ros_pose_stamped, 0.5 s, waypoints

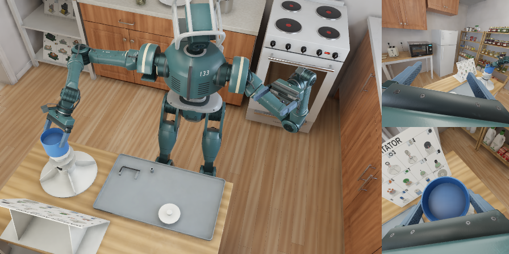R 478 -524 278, 57 -29 -77, -44 -90 1, 98. L 376 329 578, 78 -62 -7, -62 -76 -17, 110. Base. Camera 1240 172 1394, -65 -9 -76, -18 98 4
right_pose: {position: {x: 0.4780, y: -0.5242, z: 0.2777}, orientation: {x: 0.916, y: -0.210, z: 0.331, w: 0.081}}
right_gripper: {position: 0.0980}
left_pose: {position: {x: 0.3757, y: 0.3285, z: 0.5780}, orientation: {x: 0.667, y: -0.299, z: 0.661, w: 0.169}}
left_gripper: {position: 0.1100}
base: {forward: 0.0000, left: 0.0000, turn_left: 0.000}

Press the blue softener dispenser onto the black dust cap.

right_pose: {position: {x: 0.4842, y: -0.5269, z: 0.2748}, orientation: {x: 0.926, y: -0.212, z: 0.303, w: 0.074}}
right_gripper: {position: 0.0888}
left_pose: {position: {x: 0.3759, y: 0.3285, z: 0.5782}, orientation: {x: 0.667, y: -0.299, z: 0.661, w: 0.169}}
base: {forward: -0.0001, left: 0.0000, turn_left: 0.000}
